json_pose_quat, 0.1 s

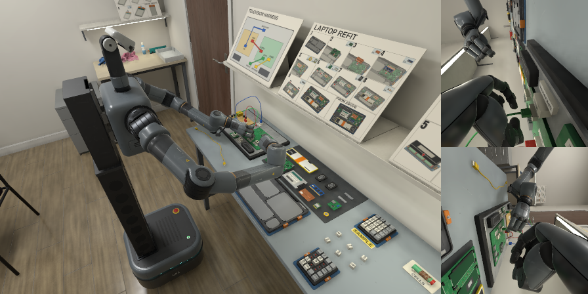R 604 -300 117, 71 30 -64, -24 95 19, 0, tips 13 47 105, 24 46 107, 6 44 75, -13 40 67. L 635 -92 65, 86 -9 -50, -2 98 -21, 6, tips 17 -30 107, 25 -61 109, 6 -44 69, -13 -41 61. Base. Camera -11 -1042 877, 33 71 -62, 89 -46 -6
{"right": {"position": [0.604, -0.300, 0.117], "rotation": [0.404, -0.070, 0.902, 0.135], "gripper": 0.000, "thumb": [0.013, 0.047, 0.105], "index": [0.024, 0.046, 0.107], "middle": [0.006, 0.044, 0.075], "ring": [-0.013, 0.040, 0.067]}, "left": {"position": [0.635, -0.092, 0.065], "rotation": [0.495, -0.062, 0.863, -0.086], "gripper": 0.006, "thumb": [0.017, -0.030, 0.107], "index": [0.025, -0.061, 0.109], "middle": [0.006, -0.044, 0.069], "ring": [-0.013, -0.041, 0.061]}, "base": [0.000, 0.000, 0.000]}

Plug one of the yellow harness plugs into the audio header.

{"right": {"position": [0.604, -0.300, 0.116], "thumb": [0.017, 0.042, 0.107], "index": [0.024, 0.050, 0.108], "middle": [0.006, 0.044, 0.074]}, "left": {"position": [0.638, -0.091, 0.066], "rotation": [0.474, -0.087, 0.874, -0.067], "gripper": 0.005, "thumb": [0.017, -0.031, 0.107], "middle": [0.006, -0.044, 0.074], "ring": [-0.013, -0.040, 0.066]}}
